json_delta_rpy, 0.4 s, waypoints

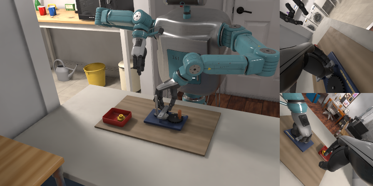R 523 -27 180, 0 0 -100, 96 28 0, 12, tips 15 28 124, 15 66 126, 7 43 74. L 566 117 59, 17 2 -98, -15 99 0, 14, tips 15 -30 124, 21 -59 125, 4 -59 125. Base. Camera 1330 564 614, -70 -53 -48, -57 82 -7

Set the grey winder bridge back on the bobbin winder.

{"right": {"grip": 0.12, "thumb": {"thumb_x": 0.0, "thumb_y": 0.1, "thumb_z": 0.0}, "index": {"index_x": -0.1, "index_y": -0.2, "index_z": -0.1}, "middle": {"middle_x": 0.0, "middle_y": 0.1, "middle_z": 0.2}}, "left": {"grip": 0.27, "thumb": {"thumb_x": -0.2, "thumb_y": 5.7, "thumb_z": 0.1}, "index": {"index_x": -0.1, "index_y": -7.9, "index_z": 0.3}, "middle": {"middle_x": 0.0, "middle_y": -6.8, "middle_z": 0.1}}}
